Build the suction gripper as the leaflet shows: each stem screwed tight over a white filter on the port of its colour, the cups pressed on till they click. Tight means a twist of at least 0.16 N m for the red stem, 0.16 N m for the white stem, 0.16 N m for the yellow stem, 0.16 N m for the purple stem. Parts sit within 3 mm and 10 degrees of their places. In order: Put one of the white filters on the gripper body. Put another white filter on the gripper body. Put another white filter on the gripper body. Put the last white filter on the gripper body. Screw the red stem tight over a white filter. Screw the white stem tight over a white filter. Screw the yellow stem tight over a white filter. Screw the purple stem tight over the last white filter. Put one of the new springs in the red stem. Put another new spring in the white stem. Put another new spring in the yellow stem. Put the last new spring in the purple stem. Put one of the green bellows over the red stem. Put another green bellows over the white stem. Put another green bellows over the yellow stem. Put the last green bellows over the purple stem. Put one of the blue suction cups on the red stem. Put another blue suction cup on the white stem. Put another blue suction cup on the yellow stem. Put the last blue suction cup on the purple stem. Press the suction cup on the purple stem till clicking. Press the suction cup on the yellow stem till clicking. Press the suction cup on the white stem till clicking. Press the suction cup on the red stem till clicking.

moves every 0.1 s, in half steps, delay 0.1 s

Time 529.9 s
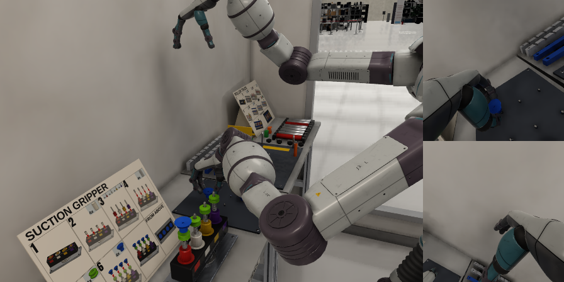C521 R486521558500600501409500541119t521486652i530630654m506630655e586546576 L494645519496600501591504458036t522470653i534413654m509415654e542602392

L496412445t501493499i500504500e486456451
L493422423t501492498i500505499e496458431
L491436409t501493499e505460418
L491448400t501493499i499507499m500502499e514460409
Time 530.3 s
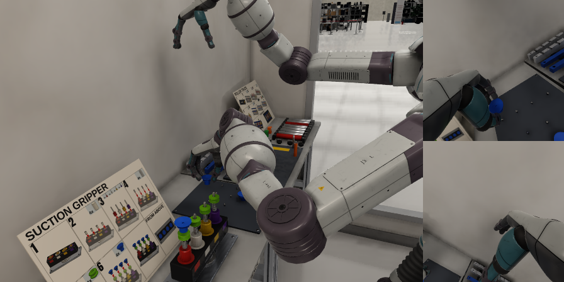C521 R486521558500600501409500540119t521486652i530630654m506630655e586547576 L494630508496600502591504458033t521468653i534412655m509417654e541595384

L491458395e521460403
L492466394e528460402
L490464393e531456404
L490464393e536452404
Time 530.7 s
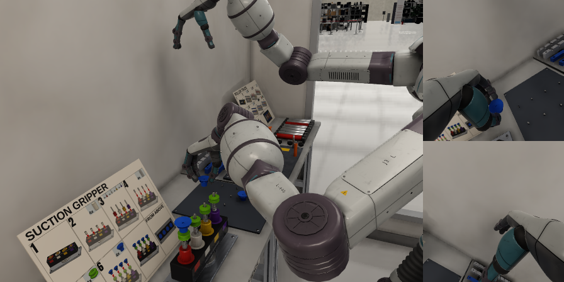C521 R486521558500600501409500540119t521486652i530630654m506630655e586546576 L492619484496600501591504458032t521468653i534413655m509417653e547585359

L492466394
L492464394
L490464393
L490464393
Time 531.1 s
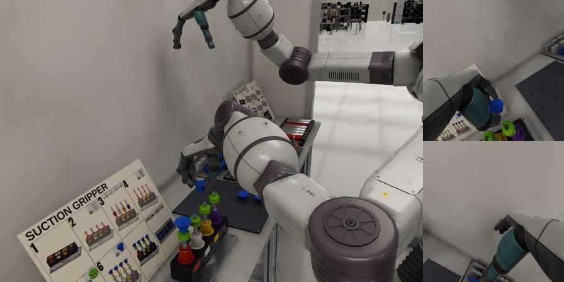C521 R486521558500600501409500540119t521486652i530630654m506630655e586546576 L490612464496600501591504458032t521468653i534414655m509417653e554577344

L491468395
L491480404
L493496419
L496518449t502492499m500502500
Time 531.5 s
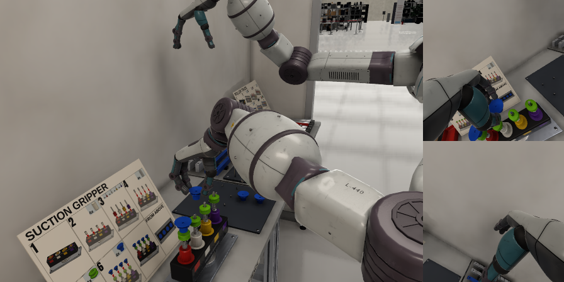C521 R486521557500600501409500540119t521486652i530630654m506630655e586546576 L488606440496600501591504458032t521468653i534414655m509417653e568563324

L498528477
L498524495
hold
hold
